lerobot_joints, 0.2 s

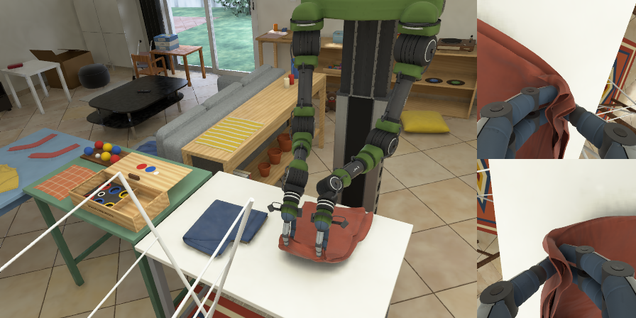R joints -19 25 66 -16 -28 -162, 737 -15 896, 39 7 -92, -90 -17 -40, 0, tips 0 -5 145, 12 10 148, -12 11 148. L joints -16 20 71 -46 -35 -128, 730 107 894, 45 8 -89, 87 16 46, 0, tips 0 7 145, 12 -8 147, -12 -7 148. Torso joints 693. Base. Camera 1599 426 1852, -69 -50 -52, -53 84 -9
{"right_j1.pos": -19.4, "right_j2.pos": 24.6, "right_j3.pos": 65.8, "right_j4.pos": -16.4, "right_j5.pos": -28.1, "right_j6.pos": -161.6, "right_grip.pos": 0, "right_thumb_x.pos": 0.0, "right_thumb_y.pos": -4.8, "right_thumb_z.pos": 145.2, "right_index_x.pos": 11.5, "right_index_y.pos": 10.2, "right_index_z.pos": 148.0, "right_middle_x.pos": -11.5, "right_middle_y.pos": 10.7, "right_middle_z.pos": 147.6, "left_j1.pos": -16.5, "left_j2.pos": 19.7, "left_j3.pos": 71.0, "left_j4.pos": -46.5, "left_j5.pos": -34.8, "left_j6.pos": -128.2, "left_grip.pos": 0, "left_thumb_x.pos": 0.0, "left_thumb_y.pos": 7.2, "left_thumb_z.pos": 144.7, "left_index_x.pos": 11.5, "left_index_y.pos": -7.7, "left_index_z.pos": 146.9, "left_middle_x.pos": -11.5, "left_middle_y.pos": -6.7, "left_middle_z.pos": 147.6, "t1.pos": 692.8, "forward.pos": 0.0, "left.pos": 0.0, "turn_left.pos": 0.0}

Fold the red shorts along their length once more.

{"right_j1.pos": -19.2, "right_j2.pos": 24.8, "right_j3.pos": 66.0, "right_j4.pos": -16.4, "right_j5.pos": -27.7, "right_j6.pos": -161.5, "right_grip.pos": 0, "right_thumb_x.pos": 0.0, "right_thumb_y.pos": 25.8, "right_thumb_z.pos": 124.8, "right_index_x.pos": 11.5, "right_index_y.pos": -17.0, "right_index_z.pos": 133.3, "right_middle_x.pos": -11.5, "right_middle_y.pos": -15.4, "right_middle_z.pos": 133.7, "left_j1.pos": -16.2, "left_j2.pos": 20.0, "left_j3.pos": 71.0, "left_j4.pos": -46.5, "left_j5.pos": -33.8, "left_j6.pos": -128.5, "left_grip.pos": 0, "left_thumb_x.pos": 0.0, "left_thumb_y.pos": -22.0, "left_thumb_z.pos": 125.9, "left_index_x.pos": 11.5, "left_index_y.pos": 16.8, "left_index_z.pos": 133.5, "left_middle_x.pos": -11.5, "left_middle_y.pos": 20.0, "left_middle_z.pos": 132.4, "t1.pos": 692.8, "forward.pos": 0.0, "left.pos": 0.0, "turn_left.pos": 0.0}
